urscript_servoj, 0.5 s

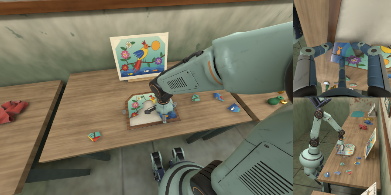R joints -17 0 132 -17 45 45, 283 51 29, -5 -18 -98, 97 -25 -1, 56, tips 0 -36 147, 31 18 147, -31 18 146. Torso joints 172. Base. Head -10 55. Camera 50 198 561, 57 -10 -82, -17 -98 0
servoj([-0.2993, 0.0048, 2.3011, -0.2998, 0.7786, 0.7807])
rq_move(154)
set_thumb([0.000, -0.036, 0.147])
set_index([0.031, 0.018, 0.147])
set_middle([-0.031, 0.018, 0.146])
set_torso([0.172])
set_base([0.000, 0.000, 0.0000])
set_head([-0.1758, 0.9584])

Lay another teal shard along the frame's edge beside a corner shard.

servoj([-0.2820, 0.0008, 2.3052, -0.2995, 0.7756, 0.7645])
rq_move(152)
set_index([0.032, 0.018, 0.147])
set_middle([-0.031, 0.018, 0.147])
set_head([-0.1743, 0.9591])
